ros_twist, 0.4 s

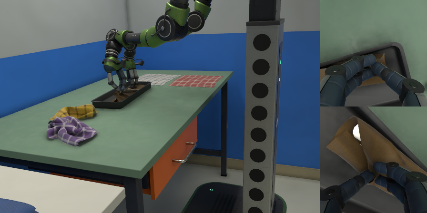R 574 -87 844, -19 14 -97, -77 59 23, 0, tips 0 -7 143, 12 8 145, -12 8 145. L 508 150 885, -25 -1 -97, 25 97 -7, 0, tips 0 5 145, 12 -5 147, -12 -6 146. Base. Camera -269 1350 1204, 41 -87 -28, -91 -42 -5

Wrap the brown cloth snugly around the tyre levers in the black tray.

right_twist: {linear: {x: 0.003, y: -0.006, z: 0.012}, angular: {x: 0.00, y: 0.00, z: 0.00}}
right_gripper: {position: 0.000}
right_thumb: {thumb_x: 0.000, thumb_y: 0.000, thumb_z: 0.000}
right_index: {index_x: 0.000, index_y: 0.000, index_z: 0.000}
right_middle: {middle_x: 0.000, middle_y: 0.000, middle_z: 0.000}
left_twist: {linear: {x: 0.000, y: 0.000, z: 0.000}, angular: {x: 0.00, y: 0.00, z: 0.00}}
left_gripper: {position: 0.000}
left_thumb: {thumb_x: 0.000, thumb_y: 0.000, thumb_z: 0.000}
left_index: {index_x: 0.000, index_y: 0.000, index_z: 0.000}
left_middle: {middle_x: 0.000, middle_y: 0.000, middle_z: 0.000}
cmd_vel: {linear: {x: 0.000, y: 0.000}, angular: {z: 0.000}}
